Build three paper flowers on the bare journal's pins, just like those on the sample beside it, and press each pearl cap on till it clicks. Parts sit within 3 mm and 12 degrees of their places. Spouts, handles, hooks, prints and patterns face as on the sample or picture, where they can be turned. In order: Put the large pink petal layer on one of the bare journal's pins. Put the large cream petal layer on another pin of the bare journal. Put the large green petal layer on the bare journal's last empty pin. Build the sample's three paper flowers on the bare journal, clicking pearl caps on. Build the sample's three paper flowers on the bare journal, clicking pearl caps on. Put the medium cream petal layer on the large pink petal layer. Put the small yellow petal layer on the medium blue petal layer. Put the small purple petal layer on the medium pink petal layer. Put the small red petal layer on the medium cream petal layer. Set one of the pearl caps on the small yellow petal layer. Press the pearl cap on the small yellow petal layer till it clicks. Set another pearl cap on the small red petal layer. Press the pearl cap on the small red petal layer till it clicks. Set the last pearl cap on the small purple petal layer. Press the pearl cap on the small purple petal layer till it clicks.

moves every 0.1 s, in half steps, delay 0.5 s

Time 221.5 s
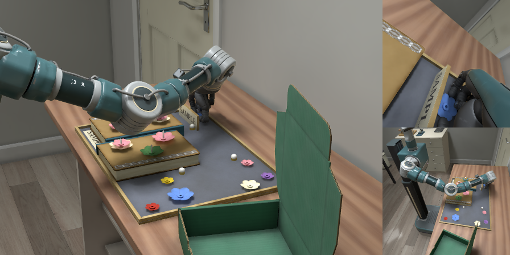C523 R505669665500600500465500594023t517520606i517573607m506544573r490540565l479539559e469626578

Ri500499500m500500499r500500499l500500499
Rm500500498r500500498
R497496501
R497492501
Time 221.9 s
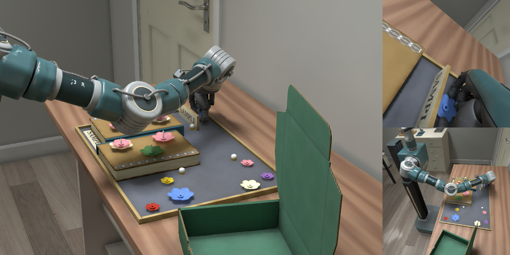C523 R505669665500600500465500594022t517521606i517571607m506544573r490540565l479539559e469626578

R496488500
R496484500
R498476499
R497470501r500500501
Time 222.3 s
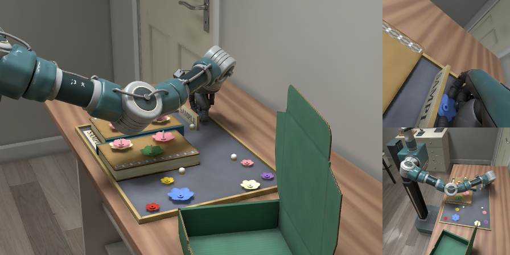C523 R505669665500600500465500594020t517522606i517571607m506544572r490540564l478539558e469626578

R497470501m500500501
R497478501l501500501
Ri500501500
hold
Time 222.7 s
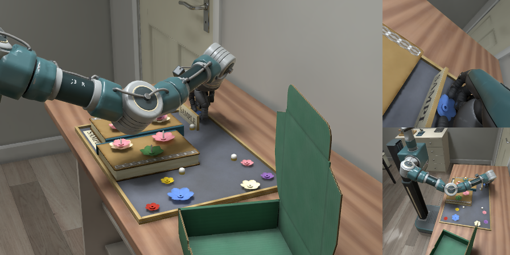C523 R505667665500600500465500594020t517523606i517570607m506544572r490540564l478539558e469625578

hold
R496482500
R493464495500502500500
R491440481500508500500
